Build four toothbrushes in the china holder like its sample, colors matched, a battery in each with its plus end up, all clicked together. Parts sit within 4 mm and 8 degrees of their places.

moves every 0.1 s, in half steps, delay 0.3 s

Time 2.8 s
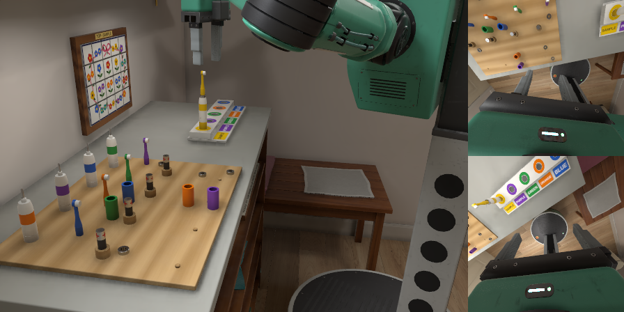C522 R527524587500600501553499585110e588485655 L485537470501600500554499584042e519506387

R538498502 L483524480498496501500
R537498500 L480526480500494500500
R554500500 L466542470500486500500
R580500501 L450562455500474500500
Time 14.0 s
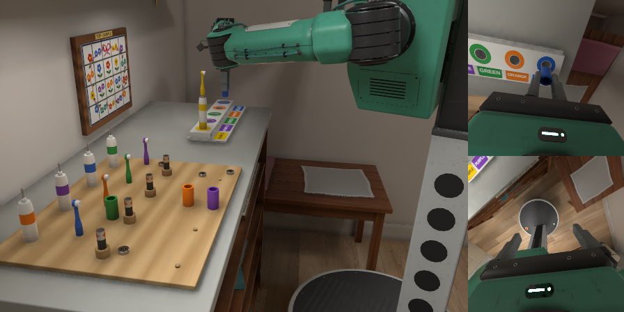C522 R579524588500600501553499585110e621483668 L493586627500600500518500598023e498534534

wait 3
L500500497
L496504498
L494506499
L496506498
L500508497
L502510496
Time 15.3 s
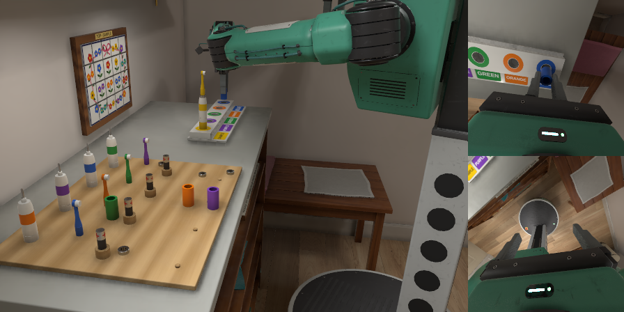C522 R579524588500600501553499585110e621483668 L492589627500600500518501598023e498536534

L500508497
L500508497e504498505
L500508497
L500508497
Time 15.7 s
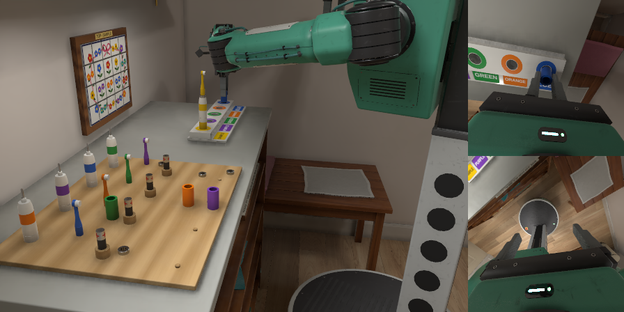C522 R579524588500600501553499585110e621483668 L492591627500600499518501598023e498537534

L502510496
L502508496
L500508497
L500508497
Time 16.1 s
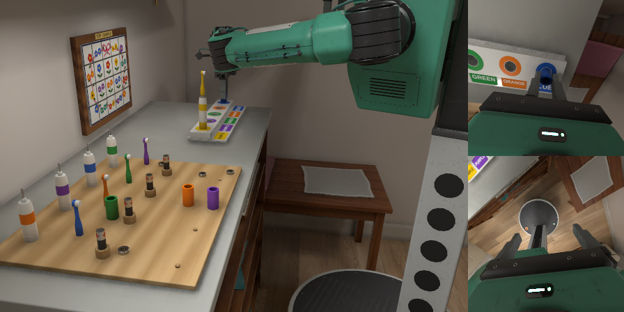C522 R579524588500600501553499585110e621483668 L492594627500600500518501598023e499537534

L502508499
hold
L502500496
hold
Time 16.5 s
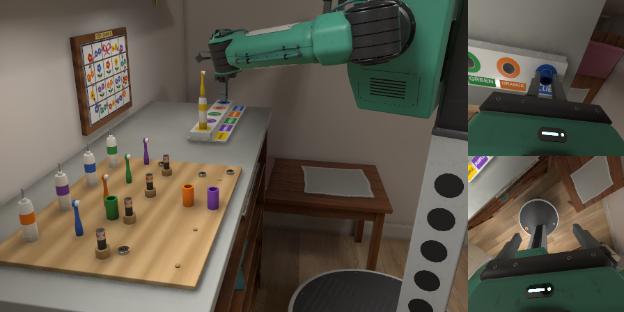C522 R579524588500600501553499585110e621483668 L492596627500600500518501598023e499538534

hold
L500498497500500500519
hold
hold
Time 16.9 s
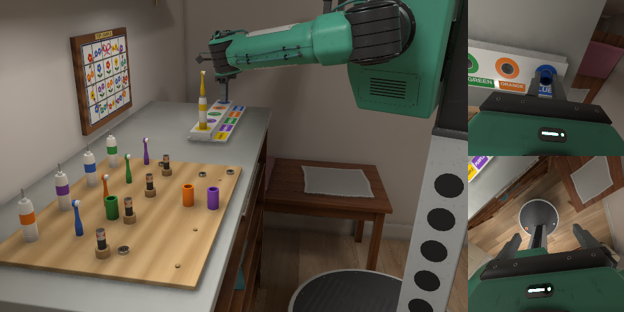C522 R579524588500600501553499585110e621483668 L492596627499600500518500598023e499539534

hold
hold
hold
L501486494
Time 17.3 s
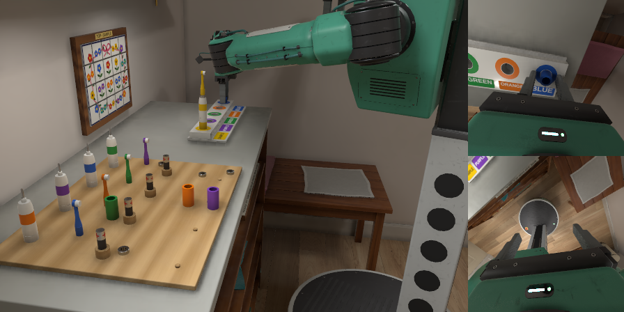C522 R579524588500600501553499585110e621483668 L492596627499600500518501598042e499539534

L501472492
L500454480
L499440461
L496434434e452476441
L498436408
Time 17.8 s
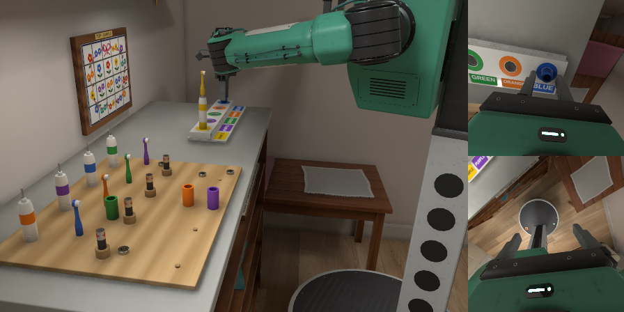C522 R579524588500600500553499585110e621483668 L493591626499600500519500598042e497537532

L498446388
L498456381
L497466376
L499472375e463496394
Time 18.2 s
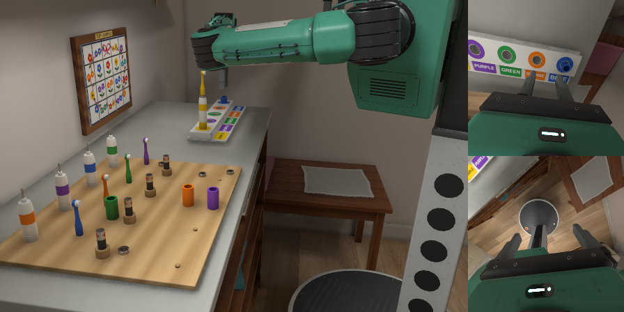C522 R579524588500600500553499585110e621483668 L492578608499600500518500598042e485533515

L499478372e469494389
L497482374
L496486372
L496490372497500500500
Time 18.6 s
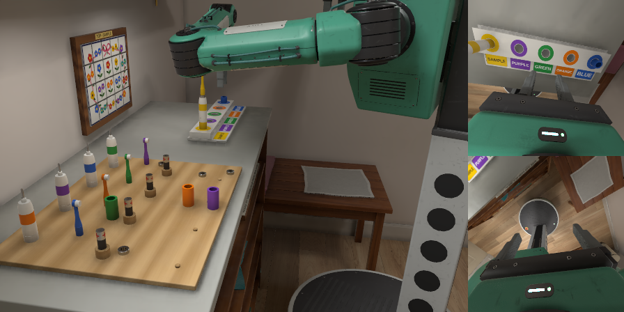C522 R579524588500600500553499585110e622484668 L491572581499600500518500598042e476532491

L495492373
L495496373
L495500373e517492374
L495502373e527488370
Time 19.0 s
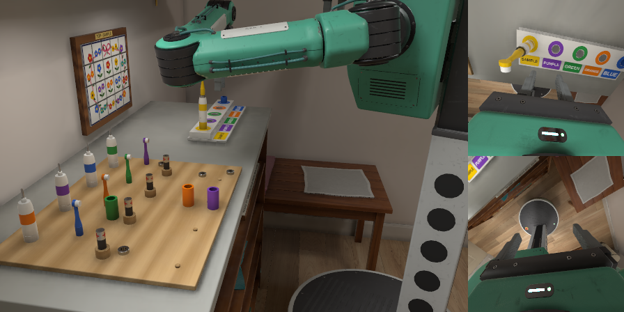C522 R579524588500600501553499585110e621484668 L490569554499600500518500598042e474533464

L493504374e537488374
L491508375
L491510375
L491510375
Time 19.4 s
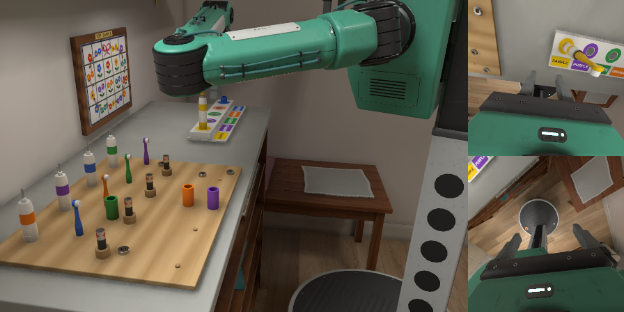C522 R579524588500600501553499585110e621484668 L488570526500600500518500598042e480531435

L490510377
L489512379
L489514379
L489514379498500501500
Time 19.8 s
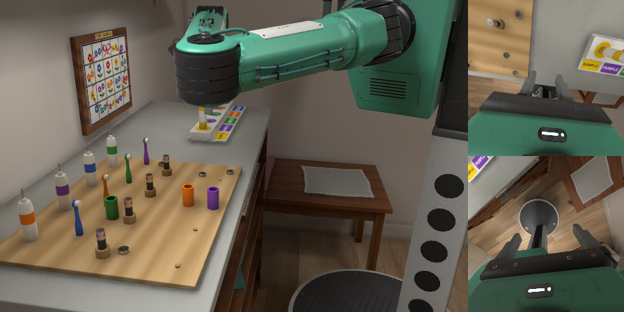C522 R579524588500600501553499585110e621484668 L486572499500600500518500598042e496526407

L489514379
L488516381e599458436
L486520382e597460447
L487522386e590464457
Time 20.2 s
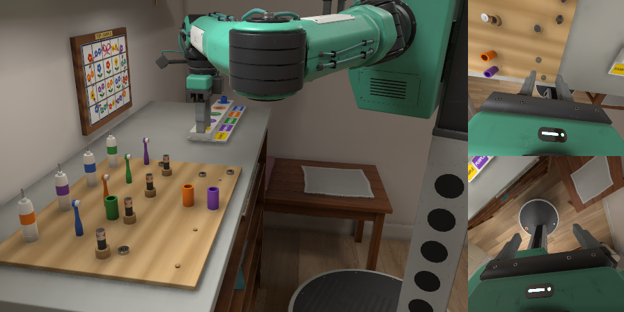C522 R579524588500600501553499585110e621484668 L483576472500600500518501598042e519516386

L489522397
L491524413
L493526436
L496526456
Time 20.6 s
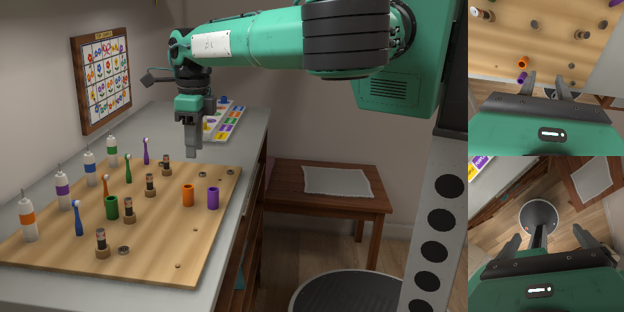C522 R579524588500600501553499585110e621484668 L480581447500600500518500598042e538508377

L501526477
L501520492
L503510500
hold
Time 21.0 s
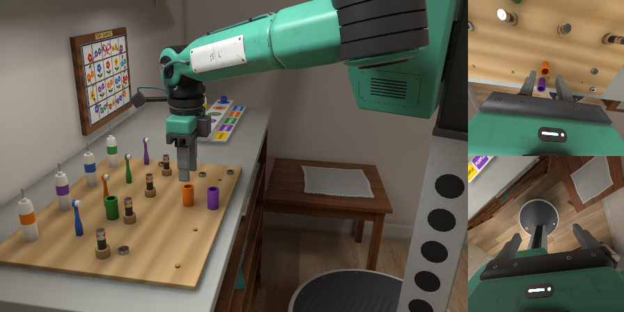C522 R579524588500600501553499585110e621484668 L479587436500600499518501598042e544505375

L503498500
hold
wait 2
L502496503
L504496505
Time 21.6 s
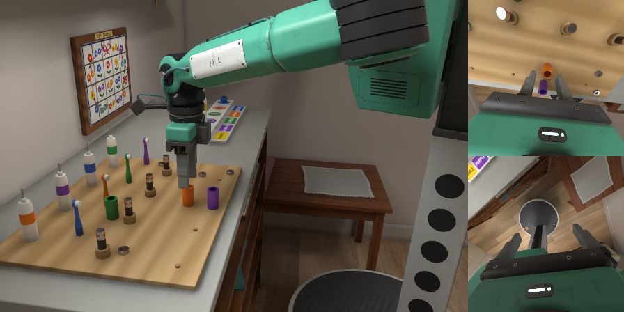C522 R579524588500600501553499585110e621484668 L479589436500600499518501598042e543505376

hold
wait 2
L503506500
L503514500
L501522502
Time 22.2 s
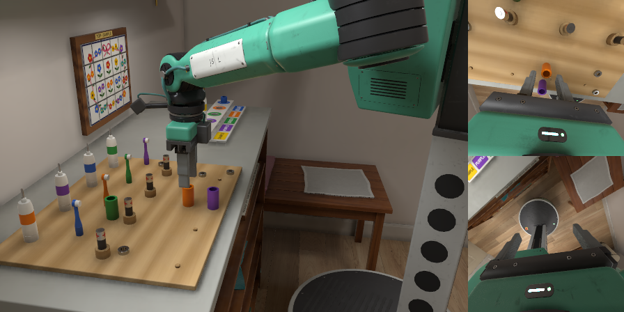C522 R579524588500600501553499585110e621484668 L479589437500600499518501598042e543505376

L502526503
L504524502
L503514500
L503506500
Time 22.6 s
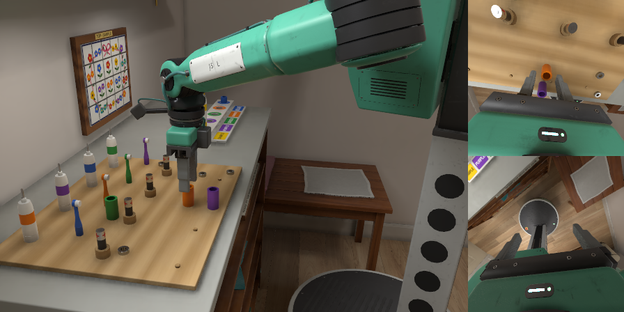C522 R579524588500600501553499585110e621484668 L479593437500600499518501598042e541506376

L503500500
hold
L503496500500500500475
hold
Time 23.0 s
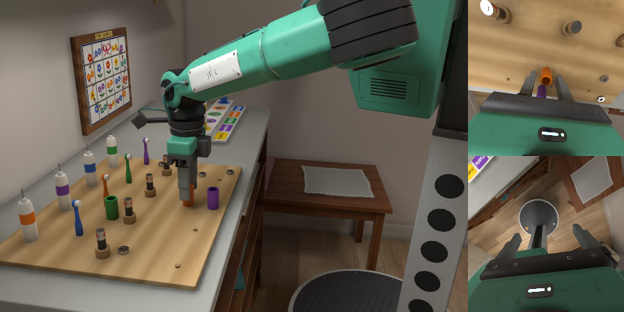C522 R579524588500600501553499585110e621484668 L479596437500600499518501598042e540506377

L503498500
hold
hold
hold
